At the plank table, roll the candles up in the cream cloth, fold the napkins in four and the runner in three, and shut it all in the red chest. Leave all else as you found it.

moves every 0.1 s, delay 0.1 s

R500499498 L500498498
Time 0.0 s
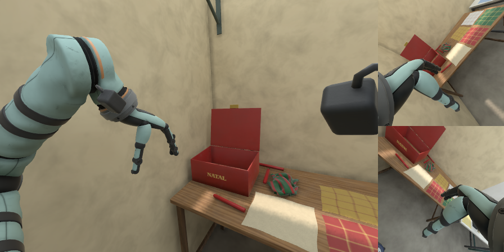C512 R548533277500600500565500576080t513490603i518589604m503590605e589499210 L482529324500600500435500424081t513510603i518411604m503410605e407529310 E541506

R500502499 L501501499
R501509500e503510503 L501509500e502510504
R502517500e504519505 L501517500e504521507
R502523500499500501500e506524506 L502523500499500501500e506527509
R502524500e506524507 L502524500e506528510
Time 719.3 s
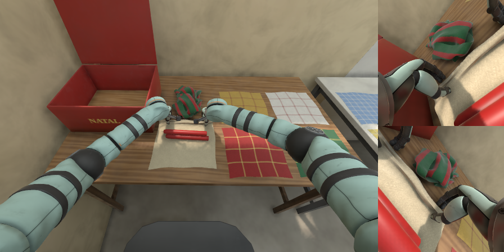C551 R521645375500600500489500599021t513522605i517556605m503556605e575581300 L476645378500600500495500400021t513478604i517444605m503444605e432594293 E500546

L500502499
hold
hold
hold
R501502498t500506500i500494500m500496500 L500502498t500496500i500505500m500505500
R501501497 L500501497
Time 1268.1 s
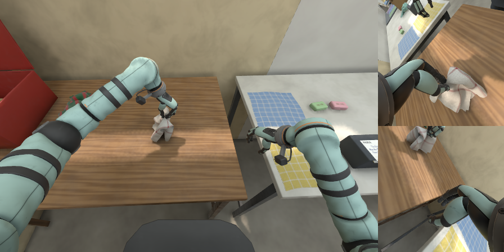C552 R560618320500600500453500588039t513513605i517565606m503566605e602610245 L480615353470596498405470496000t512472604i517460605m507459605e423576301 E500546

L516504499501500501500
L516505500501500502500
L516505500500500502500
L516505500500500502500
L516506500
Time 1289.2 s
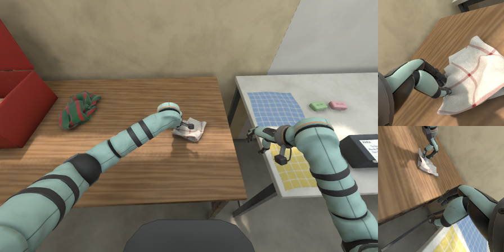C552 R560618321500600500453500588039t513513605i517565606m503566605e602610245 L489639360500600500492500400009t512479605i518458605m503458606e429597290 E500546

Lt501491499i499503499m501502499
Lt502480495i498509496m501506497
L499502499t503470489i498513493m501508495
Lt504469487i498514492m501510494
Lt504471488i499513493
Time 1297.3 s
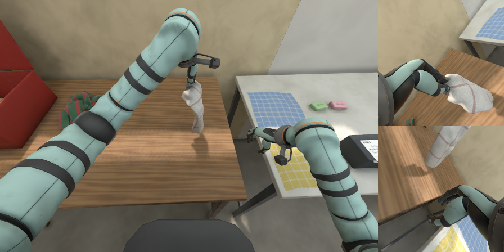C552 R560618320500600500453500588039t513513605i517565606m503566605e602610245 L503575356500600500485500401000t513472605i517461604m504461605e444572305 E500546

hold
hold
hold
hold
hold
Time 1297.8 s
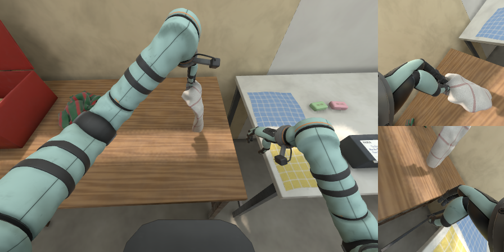C552 R560618320500600500453500588039t513513605i517565606m503566605e602610245 L503575356500600500485500401000t513472605i517461604m504461605e444572305 E500546

hold
hold
hold
L498504497500499499500
L496511496500497499500
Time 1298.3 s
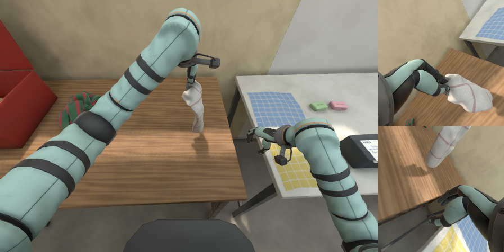C552 R560618320500600500453500588039t513513605i517565606m503566605e602610245 L503576356500600500486500401000t513472605i517461604m504461605e444573305 E500546

L490513496500497500500
L483512497500498500500
L479509497
L477507497
L477506497
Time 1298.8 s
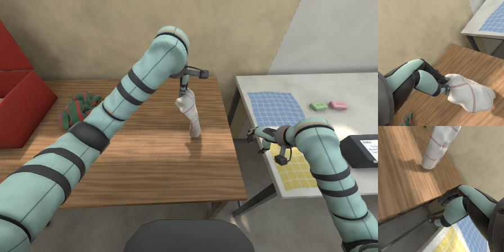C552 R560618320500600500453500588039t513513605i517565606m503566605e602610245 L495583355501600500489500401000t513472605i517461604m504461605e436579302 E500546

L477506498
L477507498
L478508498
L479510498
L479510498
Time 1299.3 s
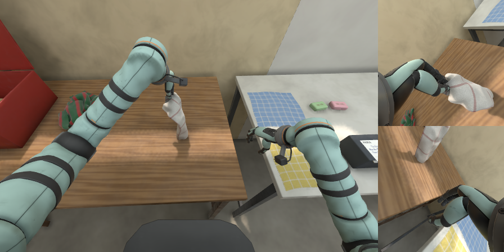C552 R560618320500600500453500588039t513513605i517565606m503566605e602610245 L482588355501600500489500401000t513472605i517461604m504461605e426584298 E500546

L479510497
L479510497
L480511498
L481512498
L482514498
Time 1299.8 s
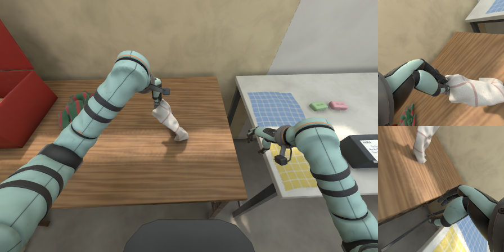C552 R560618320500600500453500588039t513513605i517565606m503566605e602610245 L471595354501600500489500401000t513472605i517461604m504461605e417589292 E500546

L483515498
L483515498
L484516498
L484516498
L485516498
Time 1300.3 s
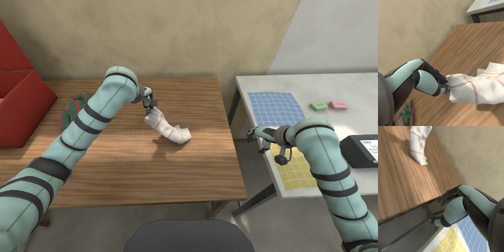C552 R560618320500600500453500588039t513513605i517565606m503566605e602610245 L462605354501600500489500401000t513472605i517461604m504461605e410594285 E500546

L485517498
L485517499
L486517499
L487518498
L488518498
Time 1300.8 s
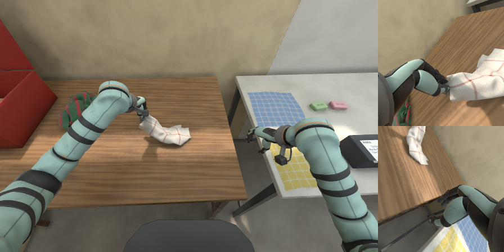C552 R560618320500600500453500588039t513513605i517565606m503566605e603610245 L455616353501600500489500401000t513472605i517461604m504461605e405597278 E500546

L489519498
L489520498
L489519499
L490519499
L490520498
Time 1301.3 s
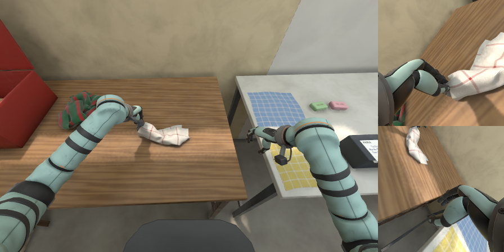C552 R560618320500600500453500588039t513513605i517565606m503566605e603610245 L449627353501600499489500401000t513472605i517461604m504461605e402601272 E500546

L489519498
L490518498
L492514499
L494510499
hold
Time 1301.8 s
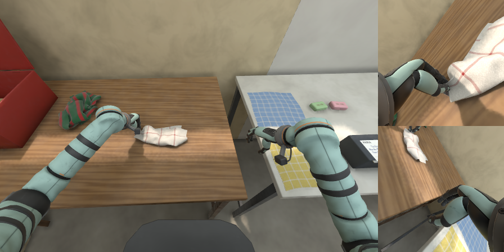C552 R560618320500600500453500588039t513513605i517565606m503566605e603610245 L444637353500600500489500401000t513472605i517461604m504462605e401602268 E500546

L500500499
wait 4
L501499499
hold
hold
hold
R492499504500502499500t500501500i500499500m500499500 Lt503476490i498513493m500506496
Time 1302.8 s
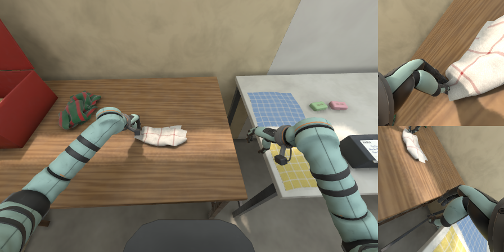C552 R560618320500600500453500588039t513513605i517565606m503566605e603610245 L444637353501600500489500401000t513472605i517461604m504462605e401602268 E500546

R484499510500504499500 Lt501493497i500496500m499491500
R478499514499506500500 Lt500512500i501476502m500472503
R474499516499507500500m500499500 Lt500520500i501471501m501469502
R473499516500507500500 Lt500523501i499474500m501480500
R473499516500507500500 L500498499t500513500i499486499m501490498
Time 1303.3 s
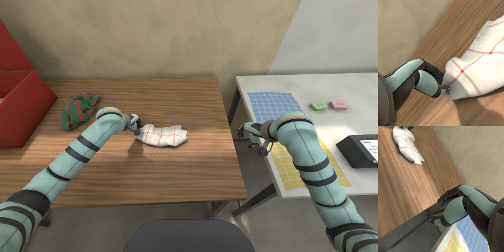C552 R550618328501600498462502592037t513514604i517564606m503565605e594611257 L444637353500600500489500401033t513483604i519439606m503436607e401602268 E500546

R473499516500507500500e473503522
R473499517500507500500e471502521
R473499517500507500500 L497496499
R473499517500506500500 L494494499
R473499516500507500500 L493490499
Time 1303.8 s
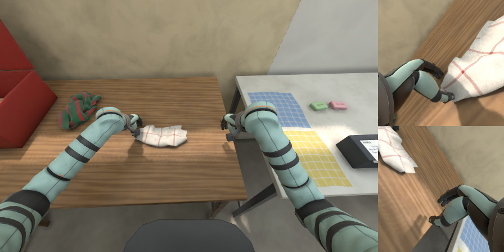C552 R535619338501600497474503597037t513514604i517564606m503564605e580612269 L443636353500600500489500401049t513492604i517430605m503430605e400602267 E500546

R473498516500507500500 L493485499500499500500
R473498517500507500500 L496482498500497500500
R474499517500507500500 L501481499499495500500
R474500516500507500500e484486521 L504478499498492500500
R475499516500507500500e493480525 L505475499497491501500
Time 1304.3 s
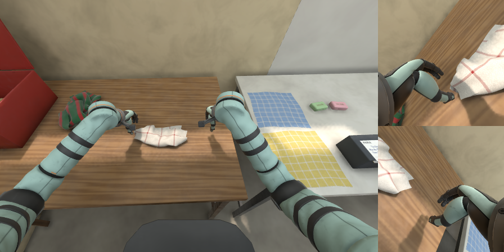C552 R519619348501600495488505599037t513514604i517564606m503564605e566607280 L441628353501600499495499400049t513492604i517430605m503430605e400600270 E500546

R481499513500505500500e497481522 L504478499497493501500
R487499508500503501500e496488513 L503485499498495501500
R494498503 L502491499
hold
hold
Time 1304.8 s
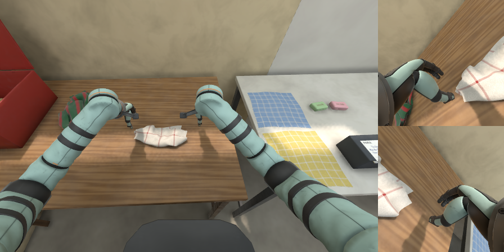C552 R511619353501600495495505600037t513514604i517564606m503564605e564601286 L443620352500600495505495400049t513492604i517430605m503430605e401598274 E500546

hold
hold
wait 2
R502498499
hold
hold
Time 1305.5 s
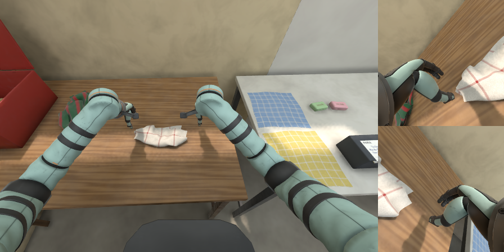C552 R512619353500600495495505600037t513514604i517564606m503564605e565601286 L443620352500600495505495400049t513492604i517430605m503430605e401598274 E500546

hold
R506499500501496500500 L510498499t500494500i500505500m500505500
R513499500501490500500 L521498498
R519498500501487500500 L529498497501501500500i500505500m500505500
R522498501501485501500 L533498497501502499500t500496500i500505500m500504500
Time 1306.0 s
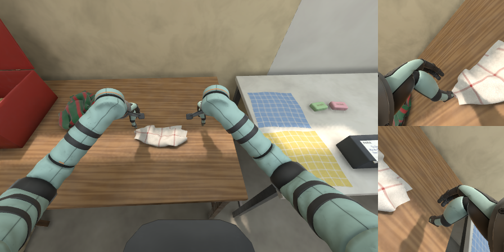C552 R516619353501600496482504598037t513514604i517564606m503564605e571601285 L450620352500600496504496400040t513487604i517434605m503435606e406599276 E500546

R523499501500484501500 L534498498501502500500t500494500
R523499501500483501500 L535499498501502500500t500499500i500502500
R522498501501483501500 L534501497t500496500i500503500m500503500
R522498501501483500500 L534502496501501500500t500501500i501500500m500501500
R522499501501483501500 L534504496501502500500
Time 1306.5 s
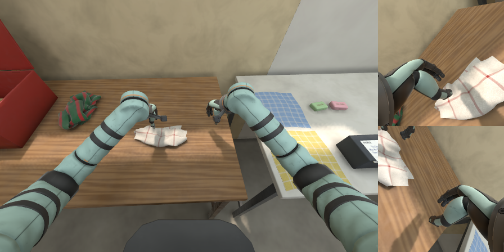C552 R528619354501600498451502587037t513514604i517564606m503564605e585599283 L469621351500600497501497400031t513483604i518439605m503439605e418602281 E500546

R522499501501483501500 L533505496t500501500i500499500m500499500
R522498501501483500500 L533507496501501499500
R521498501501485500500 L532508496502502499500
R516498501501488501500 L532508495502502500500
R510498500500492501500 L531508495
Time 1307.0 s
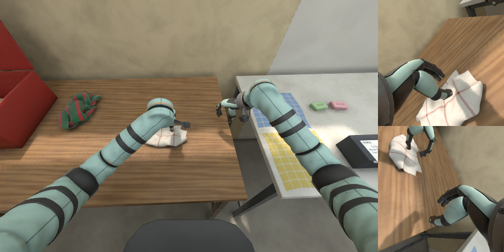C552 R540619355500600500428500569037t513514604i517564606m503564605e594595281 L488626349500600499498499400033t513484604i518438605m503438606e430604283 E500546

R505498500500496500500 L524506497501501500500
L516503497
L507501498
L501499499
L499498499
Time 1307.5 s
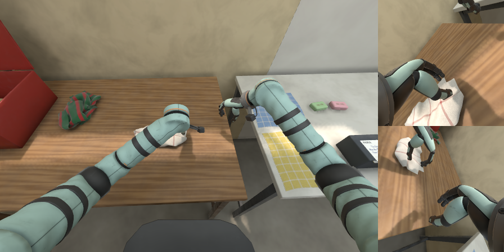C552 R541619356500600500425500567037t513514604i517564606m503564605e594595281 L495629348500600500497500400033t513484604i518438605m503438606e435604283 E500546

hold
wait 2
R499498498
R498499498 L498498499
hold
R499498499
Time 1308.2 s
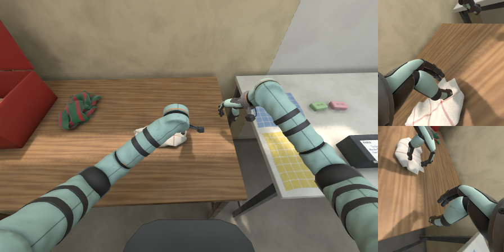C552 R541619356500600500425500567037t513514604i517564606m503564605e594595281 L495628348500600500497500400033t513484604i518438605m503438606e435604283 E500546

hold
hold
L500510498
L500521497e495502498
L500519497
L499513498
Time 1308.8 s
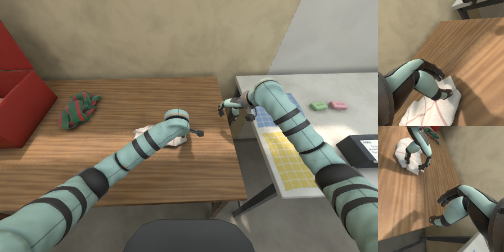C552 R541619355500600500425500567037t513514604i517564606m503564605e594595281 L495635348500600500497500400033t513484604i518438605m503438606e434605282 E500546

L499508499
L500504499
L500501499
hold
hold
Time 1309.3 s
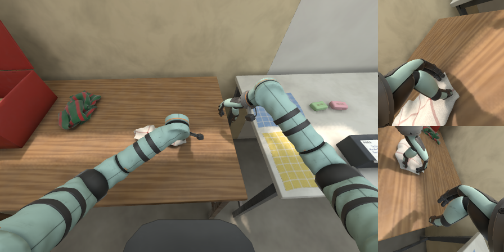C552 R541619355500600500425500567037t513514604i517564606m503564605e594595281 L495638347500600500497500400033t513484604i518438605m503438606e433605282 E500546

hold
L499499499
L499501499
L500502499
L500502499
L500503499
hold
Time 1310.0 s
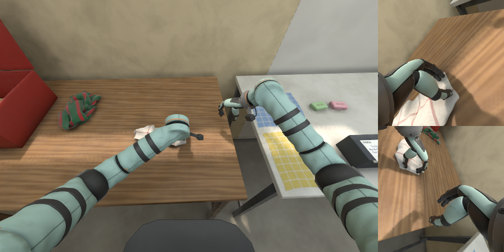C552 R541619356500600500425500567037t513514604i517564606m503564605e594595281 L495639348500600500498500400033t512484604i518438605m503438605e434606282 E500546

hold
Lm500499500
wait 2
Lt500495500i500504500m500504500
L499502499
Li500504500
Lt500496500i500504500m500504500
Lt501496500i500504500m500504500
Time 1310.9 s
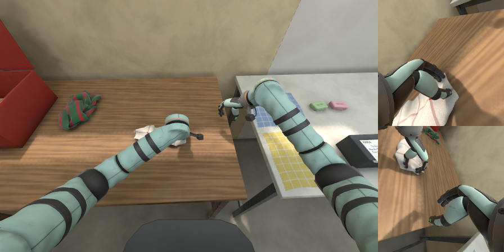C552 R541619356500600500425500567037t513514604i517564606m503564605e594595281 L495639348500600500497500400027t512481604i517441605m503442605e434606282 E500546

Lt501496500i500504500m500504500
Lt501495500i500504500m500504500
Li500504500m500504500
Lt500495500i500504500m500504500
Lt500495500i500505500m500504500
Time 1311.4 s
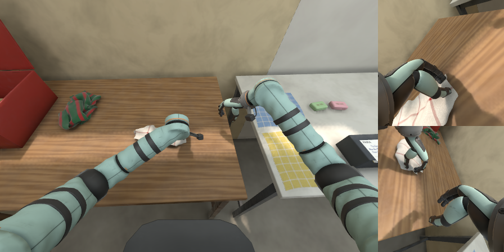C552 R541619356500600500425500567037t513514604i517564606m503564605e594595281 L495639348500600500497500400018t512478605i517447605m503448605e434606282 E500546

Lt500495500i500505500m500504500
L499503500t500494500i500505500m500504500
Lt501494500i500505500m500504500
Lt501499499i500505500m500504500
L499502499i500505500m500505500
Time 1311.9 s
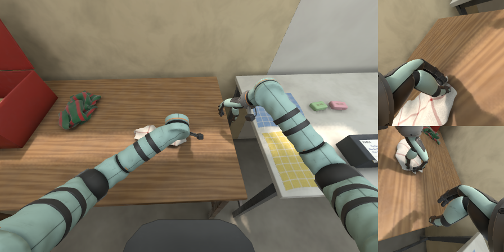C552 R541619356500600500425500567037t513514604i517564606m503564605e594595281 L495639348500600500497500400008t512474605i517454605m503453605e434605282 E500546

Li500505499m500505500
L499502499i500505499m500505500
Li500504498m500505500
L499502498t500497500i500501500m501500500
Lt501486496i499507497m501502498
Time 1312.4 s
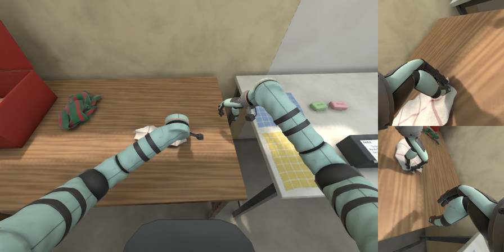C552 R541619356500600500425500567037t513514604i517564606m503564605e594595281 L495639348500600500497500400002t513475604i517461604m503461605e434606282 E500546

Lt502477492i498513494m501505497
L500503499t503474490i498516492m500507496
hold
L499503499t502474489i497517491m500509496
L499503500t502473488
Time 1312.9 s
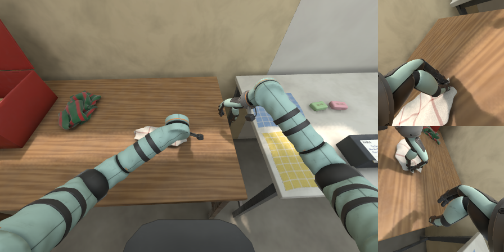C552 R541619356500600500425500567037t513514604i517564606m503564605e594595281 L496639348500600500497500400000t514472604i518461605m503462603e434606282 E500546

Li497518490
L499502499m500508496
hold
L500503499
L500503499m500507496
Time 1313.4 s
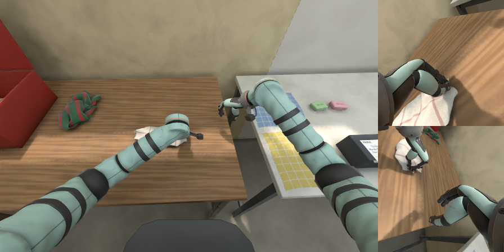C552 R541619356500600500425500567037t513514604i517564606m503564605e594595281 L495639348500600500497500400000t514472604i518461605m505463604e434605282 E500546

L499502499
hold
L499503500
Lt502473488
hold
hold
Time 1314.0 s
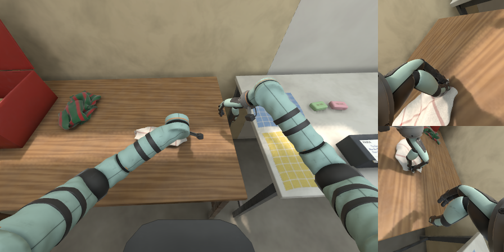C552 R541619356500600500425500567037t513514604i517564606m503564605e594595281 L495639349500600500497500400000t514472604i518460605m503464604e434605283 E500546

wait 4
L499498500
L499492499
L499485498
L500479496t502473488m501507496
L499475493
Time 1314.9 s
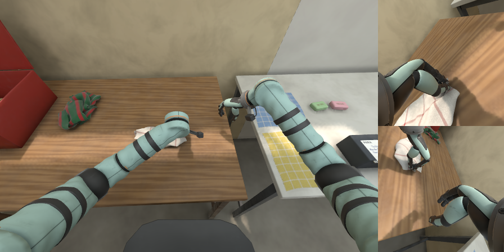C553 R541619355500600500425500567037t513514604i517564606m503564605e594595280 L495635348500600500497500400000t514471604i518460605m503464604e434605282 E500546

L498475492
L499484494
hold
hold
hold
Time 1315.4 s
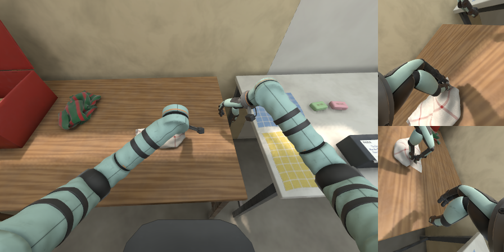C552 R541619355500600500425500567037t513514604i517564606m503564605e594595281 L495627346500600500497500400000t514471604i518460605m504464604e435605282 E500546

hold
hold
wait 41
L495494495500498500500
L492489491500497500500e497502497
L489486488500496500500e497503495
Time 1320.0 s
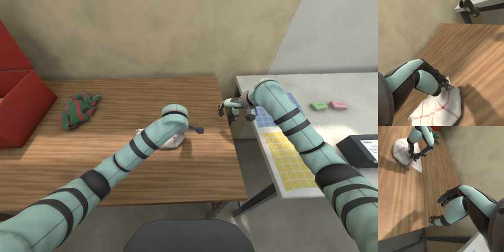C552 R541619355500600500425500567037t513514604i517564606m503564605e594595281 L493625344500600500500500400000t514471604i518460605m504464604e435606281 E500546

L487484486500495500500
L486485484500494500500
R498499499500499500500 L485486484500494500500
R492499500500497500500 L483490484500494501500e497506491
R484499501500494500500 L481494484500493501500e494506490
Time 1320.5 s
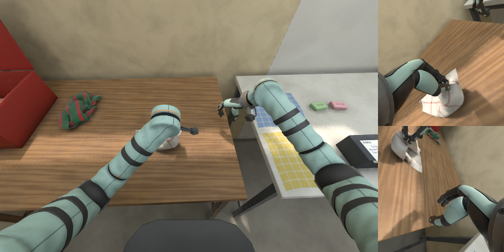C552 R539619356500600500424500565037t513514604i517564606m503564605e593595281 L485618336500600501510501401000t514471604i518460605m504464604e434611275 E500546

R477500502500490500500 L479498485499493500500
R473500502500488500500 L479501486499494500500
R472500501500488500500 L479502485500494501500
R472499502501489500500 L479503485500494501500
R472500502501489500500 L480503486500494500500
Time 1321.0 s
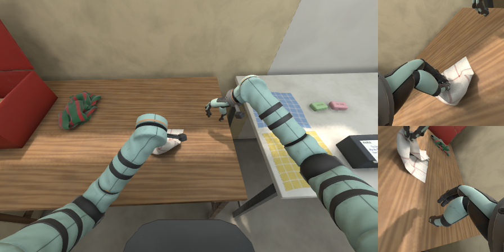C552 R525620357500600500412500548037t513514604i517564606m503564605e584593288 L474619329500600500522500402000t514471604i518460605m504464604e431616266 E500546

R472500502500488500500 L480502486500494500500e492506486
R472500502500488500500 L484502489499495501500e493504489
R472500502500489500500 L489501492499497501500e497502493
R473499502500489500500 Le498501497
R474500501501489500500 L499499498
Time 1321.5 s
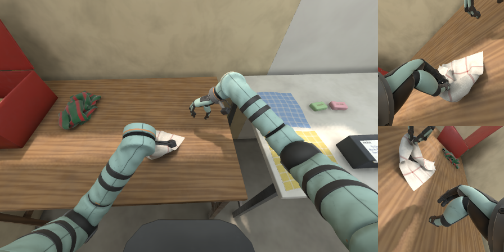C552 R510621359500600499404500527037t513514604i517564606m503564605e571589295 L467620324500600500529500404000t514471604i518460605m504464604e428618260 E500546

R480500501501491500500
R486499500500494500500
R493498500
hold
hold
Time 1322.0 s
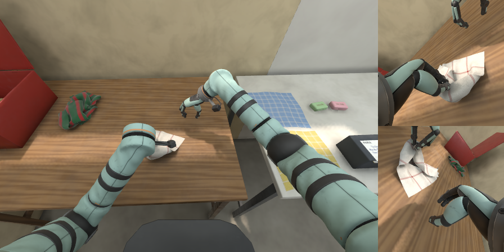C552 R503622360500600500401500517037t513514604i517564606m503564605e564586298 L467620324500600500529500404000t514471604i518460605m504464604e428618260 E500546

hold
hold
R501498499
L501499499
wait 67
R500499498
R495502494500501500500
R490506489500502500500
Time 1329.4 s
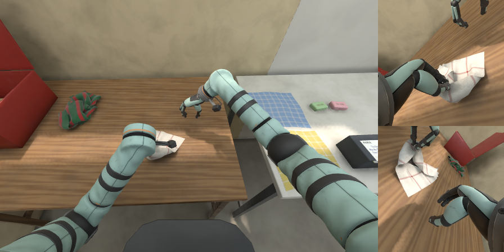C552 R503622360500600500402500517037t513514604i517564606m503564605e564587297 L467620324500600500529500404000t514471604i518460605m504464604e428618260 E500546

R485509484500502501500
R482512481500503500500
R482512481501503500500
R481512481501503501500
R481513481500503500500
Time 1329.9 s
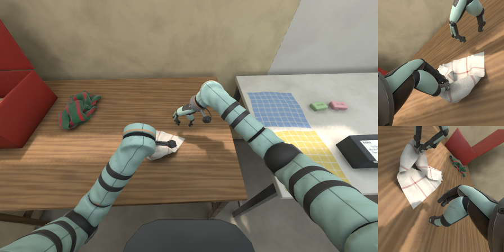C552 R494628351500600501403500522037t513514604i517564606m503564605e563595292 L467620324500600500529500404000t514471604i518460605m504464604e428618260 E500546

R483512481500503500500e498506495
R486508485e500503498
R491506489500501501500e498503498
R495508494e498502498
R499510497
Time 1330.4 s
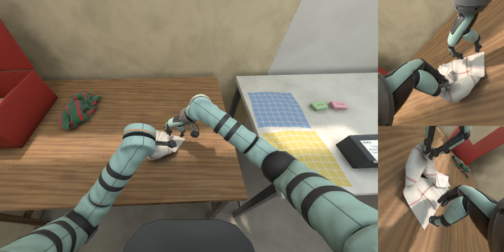C552 R486635344500600501404499527037t513514604i517564606m503564605e562597290 L467620324500600500529500404000t514471604i518460605m504464604e428618260 E500546

R500508499e501498502
R500504499e503496504
R501501499
hold
hold
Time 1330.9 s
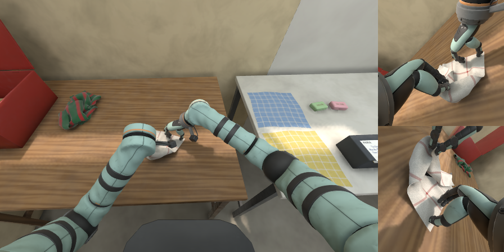C552 R486638343499600500404499526037t513514604i517564606m503564605e563597290 L467620324500600500529500404000t514471604i518460605m504464604e428618260 E500546

hold
R501499499
R501501499
R500502500
R500502499
R500503499
